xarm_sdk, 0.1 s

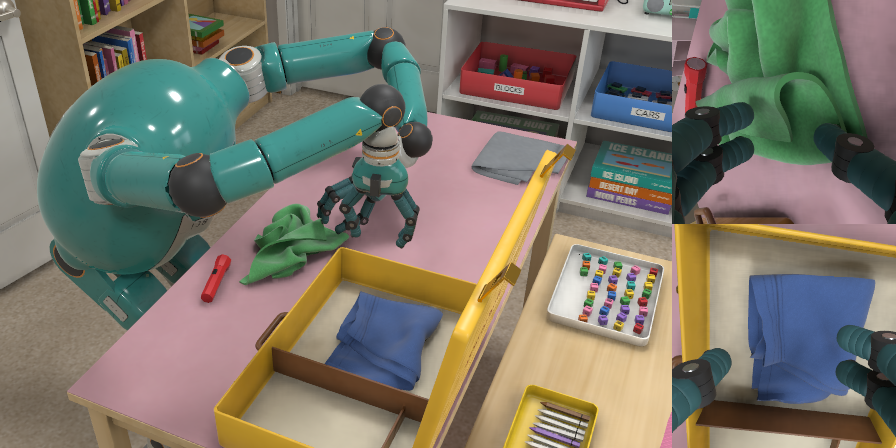R 590 -153 194, 0 -1 -100, 98 17 0, 63, tips 0 -41 146, 12 39 147, -12 39 147. L 415 34 50, -53 -55 -65, 45 47 -76, 35, tips 0 27 146, 12 -26 147, -12 -26 147. Base. Camera 986 -1166 978, -35 74 -58, 91 42 -1
right.set_servo_cartesian([590.1, -153.4, 194.0, 179.9, 0.4, 100.1])
right.set_gripper_position(421)
right.move_thumb(0.0, -40.5, 145.7)
right.move_index(11.5, 38.9, 146.8)
right.move_middle(-11.5, 39.3, 146.6)
left.set_servo_cartesian([415.2, 33.8, 49.7, -130.2, -0.1, 136.2])
left.set_gripper_position(238)
left.move_thumb(0.0, 26.7, 145.7)
left.move_index(11.5, -25.7, 146.7)
left.move_middle(-11.5, -25.7, 146.8)
base.move(0.0, 0.0, 0.0)

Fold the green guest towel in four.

right.set_servo_cartesian([590.2, -153.2, 194.0, 179.9, 0.4, 100.1])
right.set_gripper_position(419)
right.move_thumb(0.0, -40.4, 145.8)
right.move_index(11.5, 38.6, 146.8)
right.move_middle(-11.5, 38.9, 146.6)
left.set_servo_cartesian([408.3, 29.6, 47.7, -130.2, -0.2, 136.1])
left.set_gripper_position(251)
left.move_thumb(0.0, 27.6, 145.6)
left.move_index(11.5, -26.8, 146.6)
left.move_middle(-11.5, -26.8, 146.7)
